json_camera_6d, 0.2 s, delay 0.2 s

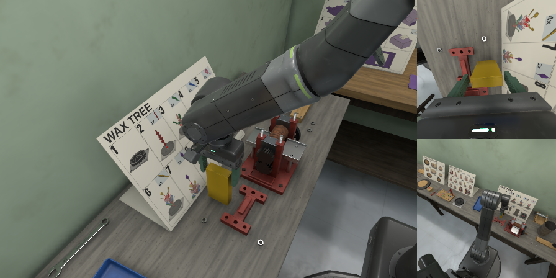R 27 88 652, 5 72 69, -84 -34 42, 81. Camera 626, -5 -72 -69
{"arm": {"position": [0.027, 0.088, 0.652], "rotation": [-0.536, 0.605, -0.589, -0.843, -0.341, 0.417], "gripper": 0.081}}

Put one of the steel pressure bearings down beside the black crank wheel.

{"arm": {"position": [0.026, 0.074, 0.640], "rotation": [-0.536, 0.605, -0.589, -0.842, -0.341, 0.417], "gripper": 0.041}}
